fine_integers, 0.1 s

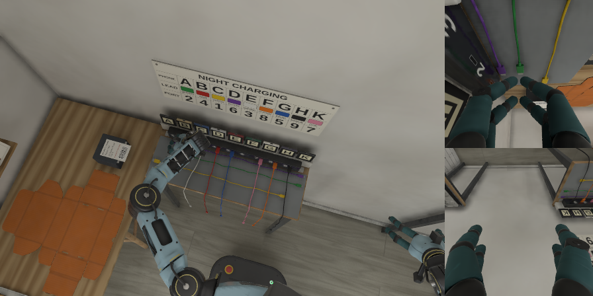R 391 -349 1230, 57 0 -82, 0 100 0, 112, tips 19 -66 131, 19 66 131, -19 66 131, -19 -66 131. L 543 480 918, 6 55 -84, -99 11 0, 3, tips 19 10 131, 19 -10 131, -19 -9 131, -19 9 131. Base. Camera 150 156 2227, 32 9 -94, 27 -96 0
39058,-34918,122951,12,25344,8,11170,1858,-6594,13112,1857,6584,13115,-1857,6583,13116,-1857,-6585,13115,54288,47986,91778,-17766,19806,5329,281,1866,951,13132,1857,-950,13138,-1857,-917,13107,-1857,908,13078,0,0,0

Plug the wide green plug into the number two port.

39063,-34931,122943,12,25343,13,11170,1858,-6583,13116,1857,6567,13123,-1857,6567,13123,-1857,-6567,13123,54299,47950,91016,-17742,19819,5304,287,1821,959,13129,1857,-974,13129,-1857,-933,13106,-1857,938,13090,0,0,1
